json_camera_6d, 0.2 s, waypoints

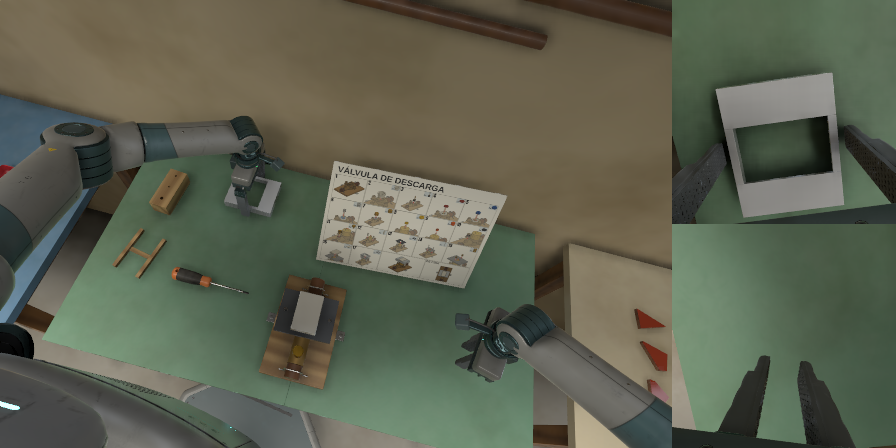R 288 292 885, -10 45 89, 48 -76 43, 31. L -241 -92 1158, -10 44 89, -23 86 -46, 127. Base. Camera 1037, 10 -44 -89
{"right": {"position": [0.288, 0.292, 0.885], "rotation": [-0.874, -0.465, 0.139, 0.476, -0.765, 0.434], "gripper": 0.031}, "left": {"position": [-0.241, -0.092, 1.158], "rotation": [0.968, 0.252, -0.013, -0.230, 0.860, -0.455], "gripper": 0.127}, "base": [0.000, 0.000, 0.000]}

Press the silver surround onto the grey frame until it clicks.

{"right": {"position": [0.287, 0.292, 0.885], "rotation": [-0.873, -0.469, 0.132, 0.477, -0.765, 0.433], "gripper": 0.030}, "left": {"position": [-0.241, -0.092, 1.158], "rotation": [0.968, 0.252, -0.013, -0.230, 0.861, -0.454], "gripper": 0.088}, "base": [0.000, 0.000, 0.000]}
